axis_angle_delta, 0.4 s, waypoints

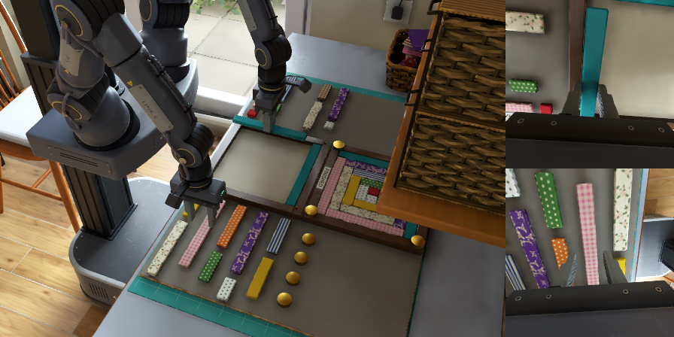R 391 -288 809, 0 0 -100, -100 0 0, 41. L 421 71 815, -2 0 -100, 0 -100 0, 24. Camera 785 -948 1716, -27 66 -70, 93 37 -1

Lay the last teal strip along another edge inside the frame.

right position: -0.1 0.2 -3.1
left position: 1.5 -0.2 -2.0; rotation: -0.03 1.00 0.00 1.7; gripper: 0.0
